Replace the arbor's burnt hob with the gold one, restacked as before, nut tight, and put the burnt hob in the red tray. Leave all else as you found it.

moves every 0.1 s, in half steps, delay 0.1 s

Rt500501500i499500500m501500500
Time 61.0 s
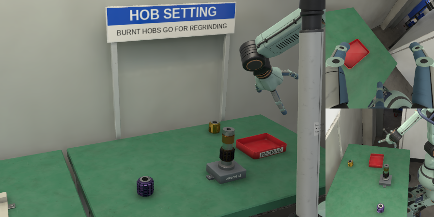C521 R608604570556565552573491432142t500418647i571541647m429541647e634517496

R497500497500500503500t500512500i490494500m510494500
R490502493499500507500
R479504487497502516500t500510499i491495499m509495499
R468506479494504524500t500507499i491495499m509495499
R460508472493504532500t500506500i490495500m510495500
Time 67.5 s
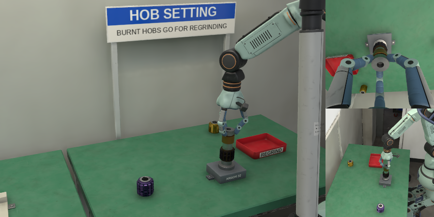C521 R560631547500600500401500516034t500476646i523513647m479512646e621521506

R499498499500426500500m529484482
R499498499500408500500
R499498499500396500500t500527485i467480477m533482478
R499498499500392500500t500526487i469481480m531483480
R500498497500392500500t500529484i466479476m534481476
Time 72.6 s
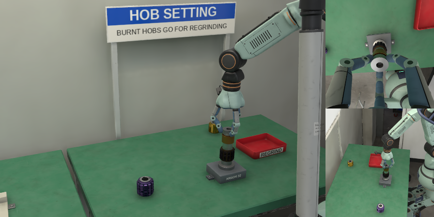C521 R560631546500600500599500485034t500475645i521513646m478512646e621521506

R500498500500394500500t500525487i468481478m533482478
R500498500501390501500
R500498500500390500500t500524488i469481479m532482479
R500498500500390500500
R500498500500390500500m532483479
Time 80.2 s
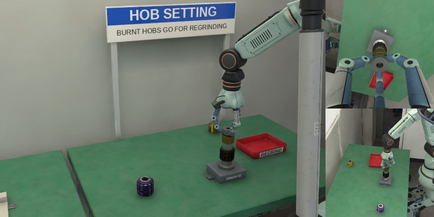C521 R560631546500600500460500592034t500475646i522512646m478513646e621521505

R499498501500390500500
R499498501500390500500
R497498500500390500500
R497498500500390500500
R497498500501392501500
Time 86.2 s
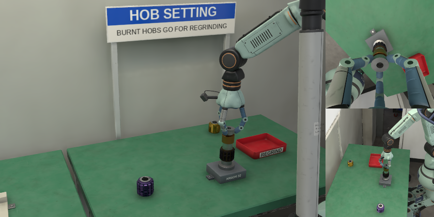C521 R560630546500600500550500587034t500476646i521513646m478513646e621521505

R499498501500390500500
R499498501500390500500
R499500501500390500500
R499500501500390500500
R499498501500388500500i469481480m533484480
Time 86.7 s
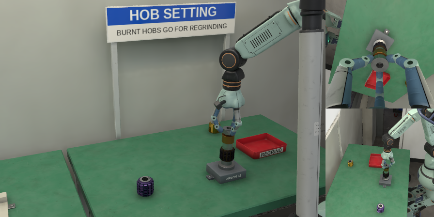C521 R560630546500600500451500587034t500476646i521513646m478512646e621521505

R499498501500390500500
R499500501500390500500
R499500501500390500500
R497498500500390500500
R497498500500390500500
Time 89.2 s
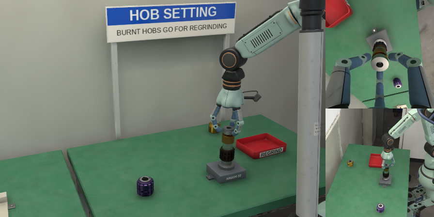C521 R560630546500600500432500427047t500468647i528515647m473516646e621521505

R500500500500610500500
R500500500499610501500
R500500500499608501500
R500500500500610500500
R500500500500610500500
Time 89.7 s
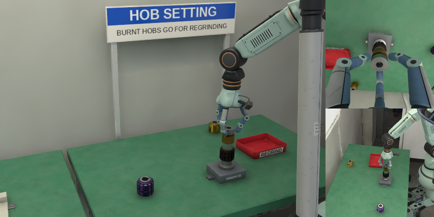C521 R560630546500600500401500511047t500468647i528516647m473516646e621521505

R500500500500610500500
R500500500500610500500
R500500500500610500500
R500500500499610501500
R500500500499608501500
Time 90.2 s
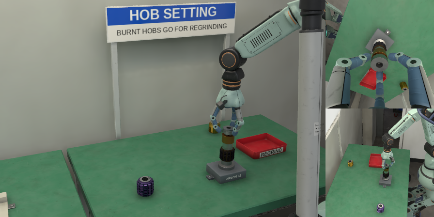C521 R560630546500600500460500591047t500468647i528516647m473516646e621521505

R500500500500608500500
R500500500500610500500
R500500500500610500500
R500500500500608500500
R500500500500610500500
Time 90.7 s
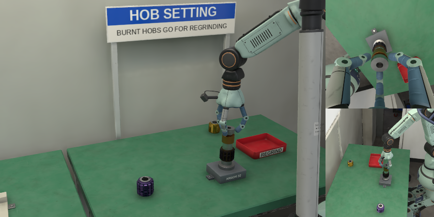C521 R560630546500600500558500582047t500468647i528516647m473516646e621521505

R500500500500612500500
R500500500500610500500
R500500500500608500500t500502500i499500500m501500500
R500500500500594500500t500506500i495498500m504498500
R500500500500574500500
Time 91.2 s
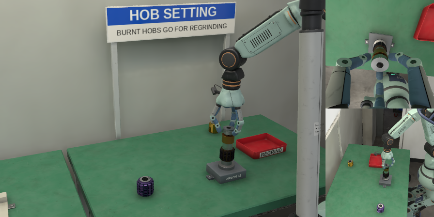C521 R560630546500600500599500485044t500471647i527515647m474515646e621521505

R500500500500546500500t500506500i495497500m504498500
Rt500506500i495497500m504498500
R500500500500504500500t500506497i492496497m507496497
Rt500516493i480489490m519488491
Rt500525487i469483480m529482481
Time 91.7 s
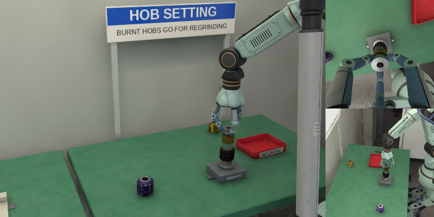C521 R560630546500600500594500465036t500475647i523513647m477514646e621521505

R500500500500484500500t500526486i468482478m531481479
R500498500500462500500i468483479m530481480
R500498500500436500500i469482480
R501498499500410500500m531482480
R501498499500394500500
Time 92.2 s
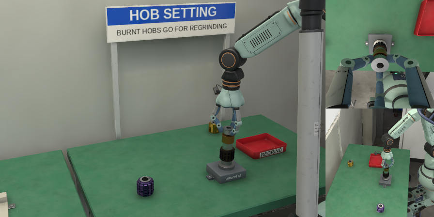C521 R559630546500600500600500501034t500476646i521513646m477513646e621521505

R500498500500388500500
R500496500500390500500
R500496500500390500500
R501496501500390500500
R501496501500390500500
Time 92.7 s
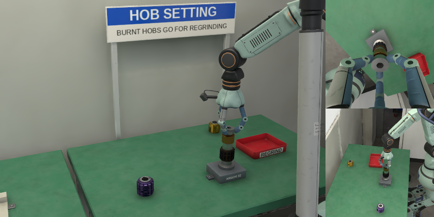C521 R560630546500600500550500587034t500476646i521513646m477513646e621521505

R501496501500390500500
R499496501500390500500
R499496501500390500500
R500496503501390501500
R499496501500390500500
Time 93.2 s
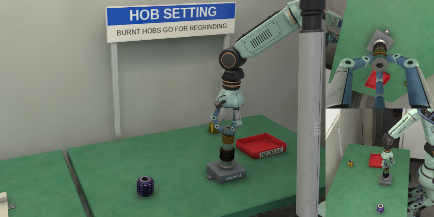C521 R560630546500600500451500587034t500476646i521513646m477513646e621521505

R499496501500390500500
R497496503500390500500
R497496503500388500500
R497496503500390500500
R499494501500390500500
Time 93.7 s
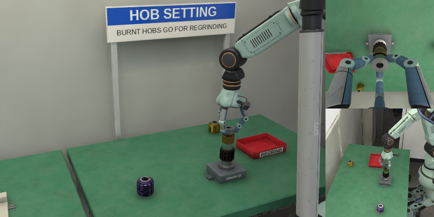C521 R560630546500600500400500501034t500476646i522512646m478512646e621521505

R497494500500390500500m531484480
R497494500499390501500
R497494500499390501500
R497494500501390501500
R497494500501388501500
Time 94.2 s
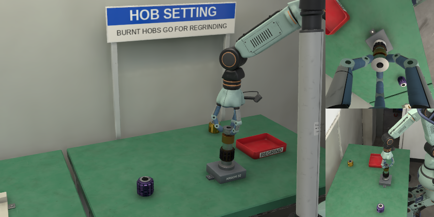C521 R560630546500600499448500415034t500476646i522512646m478513646e621521505

R497494500500390500500
R499494499500390500500
R499494499500392500500
R499494499500404500500
R499498499500428500500
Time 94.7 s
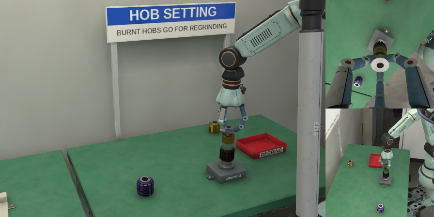C521 R560629546500600500547500411034t500476646i522513646m478514646e621521505

R500498500500456500500
R500498500500482500500
hold
R500500500
hold
R500492500t500525487m530481480
R497478500
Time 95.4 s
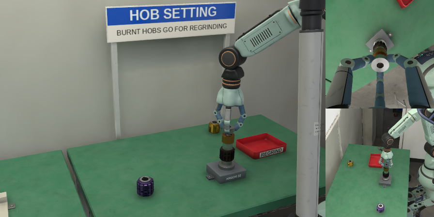C521 R560629546500600500569500427034t500476646i522513646m478514646e621521505

R490472499
R482474500500504500500
R469484502500508500500
R459494504500514500500
R438502503500522500500
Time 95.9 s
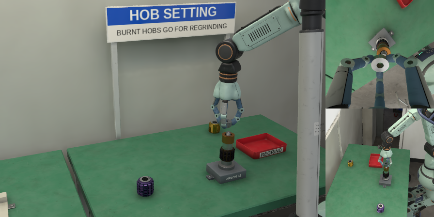C521 R554624546500600500566500425034t500476646i522513646m478513646e619522506

R415506502500528500500
R404516502499532501500
R405526504500534503500
R424530504501530501500
R449532503501524501500
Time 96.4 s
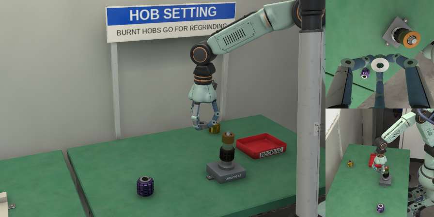C521 R534627547500600500545500411034t500476646i522513646m478513646e605528511

R467542500500524503500
R473558500499528501500
R480580501500532500500
R489598501500534500500
R497604500501534501500
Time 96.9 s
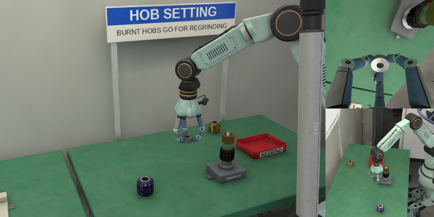C521 R523642547500600500520500402034t500476646i522513646m478513646e593537516

R500604500501534501500
R500590500500528500500
R500568500500520500500
R500548500501514501500
R501532499t500523489i470484481m530483482
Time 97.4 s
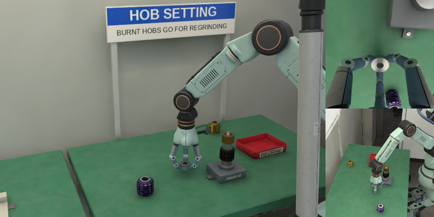C521 R523668547500600500492500400034t500476646i522513646m478513646e583547521

R501520499t500512495i484491493m515491493
Rt500499500i500500501m500500501
R500502500t500498500i502501500m498501500
Rt500496500i504502500m497502500
Rt500491500i508504500m493504500
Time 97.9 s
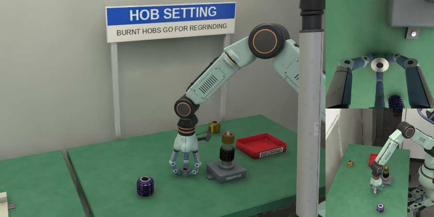C521 R523672547500600500489500401038t500474646i523513647m476514646e581549522

Rt500490500i508505500m492505500
Rt500494500m495503500
Ri504503500
Ri503502500
Ri502501500
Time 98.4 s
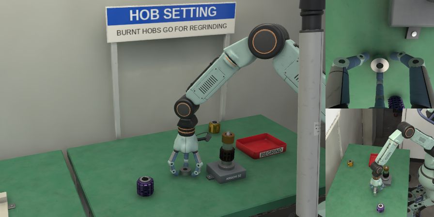C521 R523672547500600500489500401057t500464646i532519646m469518646e581549522

Ri501500500
Ri499499500
Rt500498500i501500500m498501500
R500492500i500500501
R500480500500502500500i501500500
R500456500500504500500i499500500
R500430500500506500500i500500499
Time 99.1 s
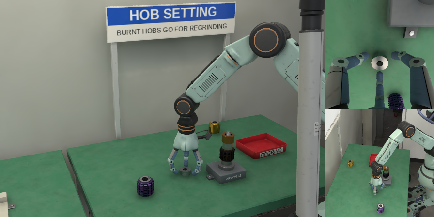C521 R523669547500600500488500401060t500462646i533519647m467519646e582548522

R500412500500508500500
R501402501499508499500
R504400501499510499500
R508398500500510500500
R525402499500512500500
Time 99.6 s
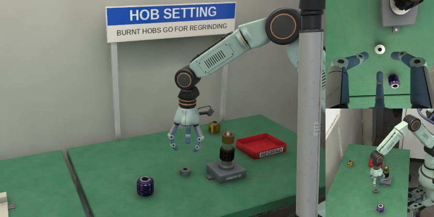C521 R523644547500600500480500402060t500462646i533519646m467519646e591538517

R548412497499512499500
R569434498499512499500
R588456498500510500500
R599476497500510500500
R602490497499510499500
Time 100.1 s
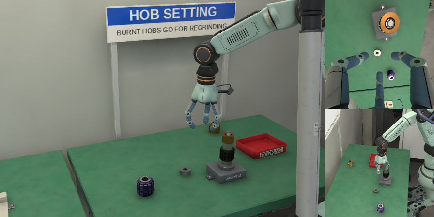C521 R541625547499600500470500405060t500462646i533519646m467519646e609526510

R589504497500510497500
R566518498500508497500m501500500
R542534498499506499500t500502500i497498500m503498500
R518550500499506499500t500511498i487492497m513492497
R503548500t500504500i497498500m504498500
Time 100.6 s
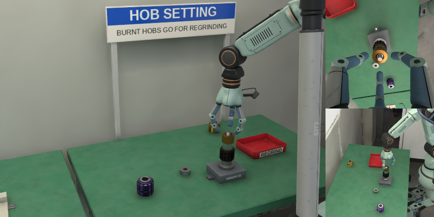C521 R559630546499600500463499407057t500464646i532518646m469518646e622521505

R500538500t500503501i497499501m503498501
R500522500t500502502i499500502m502499502
Rt500504501
Rt500505500i496498500m504497500
Rt500506500i496497500m505497500
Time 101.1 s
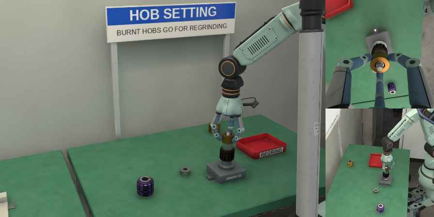C521 R560637546500600499462499408041t500471647i525515647m476514647e618523508

R500500500t500502499i499499499m502499499
Rt500511496i488493495m513493494
Rt500519491i477487488m523486487
R500492500t500525488i471483483m529483482
R500480500
R500458500t500523489
R500438500
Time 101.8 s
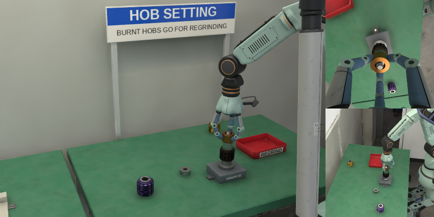C521 R560635546500600500462500408036t500474646i523514646m478513646e619522507

R510436501500502500500
R524452503500504500500
R547474510500506500500
R573494514500510500500
R590506516500512500500
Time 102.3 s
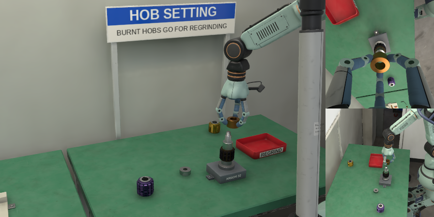C521 R565622547500600500459500409036t500474646i523514646m478513646e627519501

R597510517501512499500
R592524518501514499500
R586542515501516499500
R569564513500516497500
R546582509499516499500
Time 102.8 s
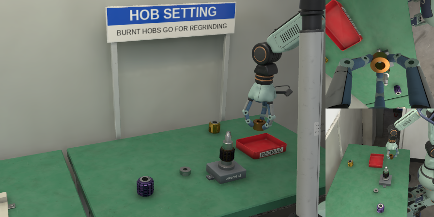C521 R592630553499600500446500416036t500474646i523514646m478513646e634517496

R523594504500516500500
R509600502501514499500
R503598500501512499500
R500596500500512500500
R500580500500512500500
